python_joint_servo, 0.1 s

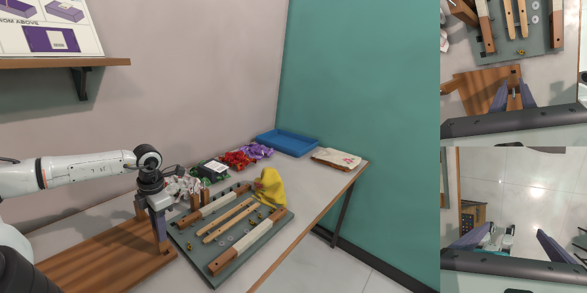R joints 135 32 -106 92 -52 98 -122, 416 -145 416, 0 0 -100, 0 -100 0, 128. L joints 101 104 -110 109 -96 82 6, 296 536 112, 0 0 -100, -1 -100 0, 27. Torso joints 384. Base. Head 49 24. Camera 131 69 608, 60 69 -41, 75 -66 0
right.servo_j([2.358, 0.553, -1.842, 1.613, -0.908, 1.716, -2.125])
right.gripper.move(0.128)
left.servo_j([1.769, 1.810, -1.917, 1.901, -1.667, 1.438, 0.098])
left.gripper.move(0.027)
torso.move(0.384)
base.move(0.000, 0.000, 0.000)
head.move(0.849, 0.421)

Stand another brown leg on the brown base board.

left.servo_j([1.763, 1.795, -1.925, 1.890, -1.666, 1.424, 0.102])
left.gripper.move(0.001)
